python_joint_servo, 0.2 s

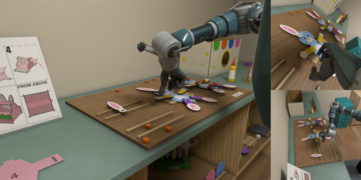R joints 95 45 -109 117 -118 105 -26, 493 -208 59, 15 2 -99, 19 -98 1, 25, tips 16 19 106, 17 75 108, 6 44 74, -10 40 66, -22 39 59. Torso joints 619. Base. Camera 19 417 312, 69 -66 -30, -69 -72 1
arm.servo_j([1.663, 0.794, -1.903, 2.045, -2.066, 1.828, -0.456])
arm.gripper.move(0.025)
arm.move_thumb(0.016, 0.019, 0.106)
arm.move_index(0.017, 0.075, 0.108)
arm.move_middle(0.006, 0.044, 0.074)
arm.move_ring(-0.010, 0.040, 0.066)
arm.move_little(-0.022, 0.039, 0.059)
torso.move(0.619)
base.move(0.000, 0.000, 0.000)

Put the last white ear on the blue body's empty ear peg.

arm.servo_j([1.711, 0.577, -1.972, 1.936, -1.974, 1.807, -0.205])
arm.move_thumb(0.016, 0.019, 0.107)
arm.move_index(0.016, 0.074, 0.107)
arm.move_little(-0.021, 0.039, 0.059)
torso.move(0.617)
